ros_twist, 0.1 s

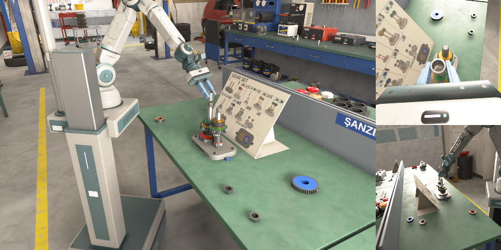R -24 -537 245, -40 -58 -71, -82 57 0, 32. Base. Camera -1168 -662 644, 89 17 -43, 18 -98 -2

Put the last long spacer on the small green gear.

twist: {linear: {x: -0.002, y: 0.006, z: -0.073}, angular: {x: 0.00, y: 0.00, z: 0.00}}
gripper: {position: 0.021}
cmd_vel: {linear: {x: 0.000, y: 0.000}, angular: {z: 0.00}}
